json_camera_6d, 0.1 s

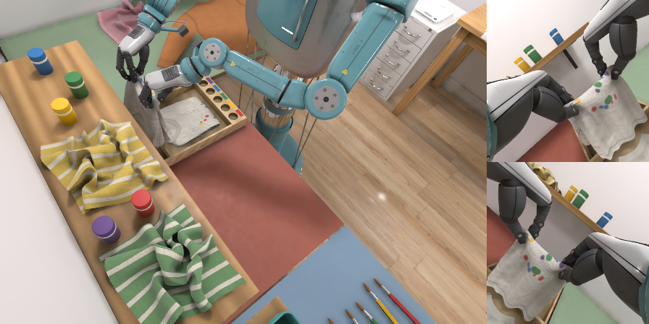R -310 -239 843, -23 77 60, -58 39 -72, 2, tips 12 33 125, 21 49 125, 3 52 126. L -246 -164 808, -46 48 75, 80 -14 59, 3, tips 17 -34 125, 22 -51 126, 4 -53 124. Base. Camera 866, 11 -51 -85
{"right": {"position": [-0.310, -0.239, 0.843], "rotation": [0.784, 0.511, -0.353, -0.578, 0.392, -0.716], "gripper": 0.002, "thumb": [0.012, 0.033, 0.125], "index": [0.021, 0.049, 0.125], "middle": [0.003, 0.052, 0.126]}, "left": {"position": [-0.246, -0.164, 0.808], "rotation": [-0.388, -0.866, 0.315, 0.796, -0.143, 0.588], "gripper": 0.003, "thumb": [0.017, -0.034, 0.125], "index": [0.022, -0.051, 0.126], "middle": [0.004, -0.053, 0.124]}, "base": [0.000, 0.000, 0.000]}

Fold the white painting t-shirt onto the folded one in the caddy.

{"right": {"position": [-0.310, -0.240, 0.843], "rotation": [0.784, 0.510, -0.353, -0.577, 0.392, -0.716], "gripper": 0.000, "thumb": [0.018, 0.064, 0.112], "index": [0.018, 0.029, 0.116], "middle": [0.005, 0.042, 0.120]}, "left": {"position": [-0.245, -0.164, 0.808], "rotation": [-0.389, -0.866, 0.315, 0.796, -0.143, 0.588], "gripper": 0.000, "thumb": [0.018, -0.063, 0.112], "index": [0.018, -0.029, 0.114], "middle": [0.005, -0.048, 0.121]}, "base": [0.000, 0.000, 0.000]}
